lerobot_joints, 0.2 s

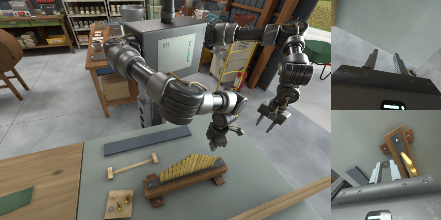R joints 90 0 -109 91 -70 0 123, 475 -11 152, 0 1 -100, 85 -53 -1, 23. L joints 102 28 -116 93 -69 10 64, 561 241 221, 0 -1 -100, -100 0 0, 44. Torso joints 856. Base. Camera 680 -451 769, -60 43 -67, 57 82 3
{"right_j1.pos": 90.4, "right_j2.pos": 0.4, "right_j3.pos": -109.1, "right_j4.pos": 91.5, "right_j5.pos": -70.4, "right_j6.pos": 0.0, "right_j7.pos": 122.9, "right_grip.pos": 21, "left_j1.pos": 102.3, "left_j2.pos": 27.8, "left_j3.pos": -116.1, "left_j4.pos": 92.6, "left_j5.pos": -68.8, "left_j6.pos": 9.9, "left_j7.pos": 64.0, "left_grip.pos": 40, "t1.pos": 855.5, "forward.pos": 0.0, "left.pos": 0.0, "turn_left.pos": 0.0}

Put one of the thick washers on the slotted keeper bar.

{"right_j1.pos": 88.3, "right_j2.pos": -4.1, "right_j3.pos": -112.0, "right_j4.pos": 74.3, "right_j5.pos": -67.9, "right_j6.pos": 4.1, "right_j7.pos": 111.4, "right_grip.pos": 17, "left_j1.pos": 102.3, "left_j2.pos": 27.6, "left_j3.pos": -116.1, "left_j4.pos": 92.6, "left_j5.pos": -68.9, "left_j6.pos": 9.9, "left_j7.pos": 64.1, "left_grip.pos": 40, "t1.pos": 855.5, "forward.pos": 0.1, "left.pos": 0.0, "turn_left.pos": 0.0}
